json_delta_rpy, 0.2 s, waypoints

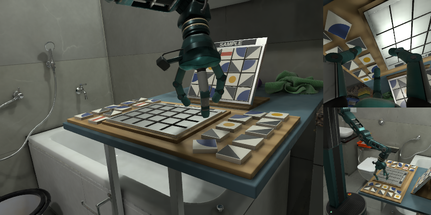R 587 -182 85, 19 8 -98, 74 64 20, 71, tips 0 -51 153, 35 20 153, -35 20 153. Base. Camera 138 -482 211, 69 68 -24, 68 -73 -8

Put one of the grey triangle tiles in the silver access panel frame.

{"arm": {"position": {"x": -25.6, "y": -47.2, "z": -6.3}, "rotation": {"roll": -2.5, "pitch": 3.4, "yaw": 7.9}, "grip": 0.39, "thumb": {"thumb_x": 0.0, "thumb_y": 12.0, "thumb_z": 0.0}, "index": {"index_x": -5.0, "index_y": -3.0, "index_z": 0.0}, "middle": {"middle_x": 5.0, "middle_y": -3.0, "middle_z": 0.0}}}
